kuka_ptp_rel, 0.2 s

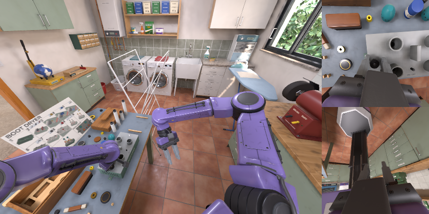R joints 120 53 48 112 -12 -115 84, 340 -240 226, -62 0 -79, 0 -100 0, 36. L joints 112 -4 37 85 -62 -56 127, 547 47 90, 28 18 -94, 55 -84 0, 35. Torso joints 813. Base. Camera 126 -44 745, 69 -41 -59, -50 -86 0

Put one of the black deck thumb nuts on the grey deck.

R: PTP_REL {A1 -0.01, A2 -0.09, A3 0.03, A4 0.02, A5 0.02, A6 0.06, A7 0.06}
L: PTP_REL {A1 1.63, A2 1.19, A3 1.03, A4 1.57, A5 1.22, A6 -0.73, A7 -1.63}
L: GRIP(35.2)
